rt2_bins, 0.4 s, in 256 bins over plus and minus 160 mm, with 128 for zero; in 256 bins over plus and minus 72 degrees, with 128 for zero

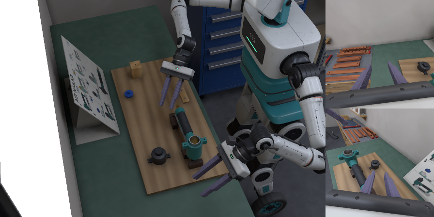R 528 70 180, 50 57 -65, 76 -65 0, 34. L 531 491 234, 77 4 -64, 5 -100 0, 60. Base. Camera 817 1167 1487, -16 -63 -76, -96 27 -3

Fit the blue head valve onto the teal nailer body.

0 151 58 113 128 127 112 188 128 128 128 128 128 128 135 128 128 128
